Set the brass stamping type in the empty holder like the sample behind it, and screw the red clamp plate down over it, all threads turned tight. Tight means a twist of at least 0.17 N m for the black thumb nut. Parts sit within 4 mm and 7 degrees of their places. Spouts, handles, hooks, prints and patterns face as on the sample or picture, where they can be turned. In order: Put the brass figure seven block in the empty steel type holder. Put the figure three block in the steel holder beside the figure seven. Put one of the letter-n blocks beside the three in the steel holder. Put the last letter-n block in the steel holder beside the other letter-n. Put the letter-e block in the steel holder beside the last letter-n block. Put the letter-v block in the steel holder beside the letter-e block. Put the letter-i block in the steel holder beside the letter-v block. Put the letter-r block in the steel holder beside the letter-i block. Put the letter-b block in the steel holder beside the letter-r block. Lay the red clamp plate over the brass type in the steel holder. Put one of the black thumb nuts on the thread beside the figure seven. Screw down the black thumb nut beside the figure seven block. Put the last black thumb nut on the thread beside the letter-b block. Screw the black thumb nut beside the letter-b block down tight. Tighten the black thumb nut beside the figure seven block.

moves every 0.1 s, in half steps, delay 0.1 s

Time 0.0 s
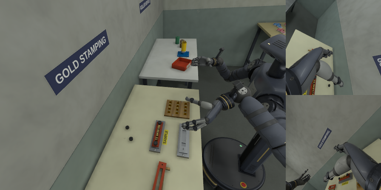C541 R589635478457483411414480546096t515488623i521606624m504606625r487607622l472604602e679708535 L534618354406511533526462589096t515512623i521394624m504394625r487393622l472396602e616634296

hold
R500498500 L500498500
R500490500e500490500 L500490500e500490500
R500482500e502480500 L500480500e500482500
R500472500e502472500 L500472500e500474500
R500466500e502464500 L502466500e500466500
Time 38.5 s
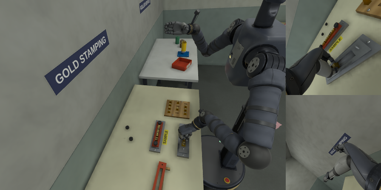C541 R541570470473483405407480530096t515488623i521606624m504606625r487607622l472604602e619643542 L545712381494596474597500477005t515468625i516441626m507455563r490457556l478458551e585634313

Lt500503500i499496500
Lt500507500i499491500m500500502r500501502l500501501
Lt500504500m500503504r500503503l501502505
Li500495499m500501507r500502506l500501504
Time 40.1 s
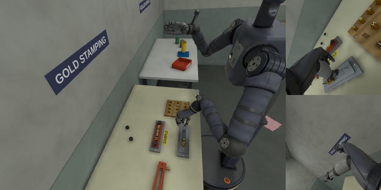C541 R541569470473483405407480530096t515488623i521606624m504606625r487607622l472604602e619643542 L546703404493596472597500477016t515475625i515431625m506457573r490460566l478461560e578649333

L506500608496502500500e488540612
L504500608496502502500e490532612
L503504606496500502500e494522612
L505508606e500514610
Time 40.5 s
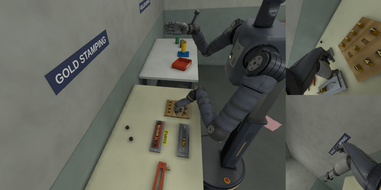C541 R541570470473483405407480530096t515488623i521606624m504606625r487607622l472604602e619643542 L547703430492595469597500476016t515475625i515431625m507456574r490460566l478461560e575658358

L505520590498500500500e505508594
L503538564e509504566
L502544534500502500500
L502536512
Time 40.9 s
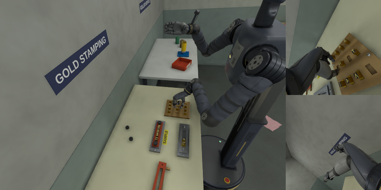C541 R541570471473483405407480530096t515488623i521606624m504606625r487607622l472604602e619643542 L547708450492594466597500477016t515475625i515432625m507456575r490460566l478461560e575660378

L500522500
L500508498
hold
L500500500
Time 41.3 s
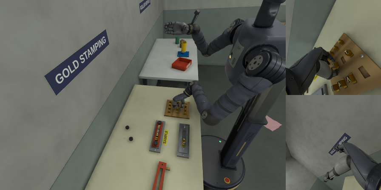C541 R541570470473483405407480530096t515488623i521606624m504606625r487607622l472604602e619643542 L547713451492594467597500476016t515475625i515432625m507456575r490460566l478461560e577660380

hold
Lt500494500i500504500
hold
Lt500494500i500504500
